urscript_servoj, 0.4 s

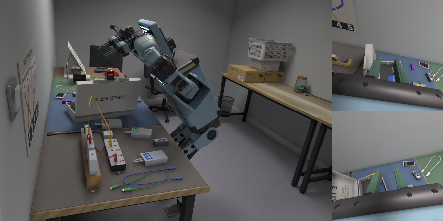R joints 156 35 -80 111 -112 93 73, 552 -132 372, 86 0 -50, 0 -100 1, 30. L joints 156 34 -78 112 -112 94 74, 545 128 373, 87 0 -50, 0 -100 0, 30. Torso joints 320. Base. Camera 730 1577 630, -34 -87 -35, -94 32 9
servoj([2.7297, 0.6079, -1.3885, 1.9307, -1.9526, 1.6217, 1.2670]) # right
rq_move(186) # right
servoj([2.7212, 0.6011, -1.3635, 1.9502, -1.9574, 1.6418, 1.2944]) # left
rq_move(185) # left
set_torso([0.320])
set_base([0.000, 0.000, 0.0000])

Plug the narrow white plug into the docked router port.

servoj([2.7299, 0.6046, -1.3889, 1.9294, -1.9532, 1.6224, 1.2683]) # right
servoj([2.7210, 0.6032, -1.3630, 1.9515, -1.9571, 1.6415, 1.2940]) # left
set_base([0.018, -0.072, -0.0032])
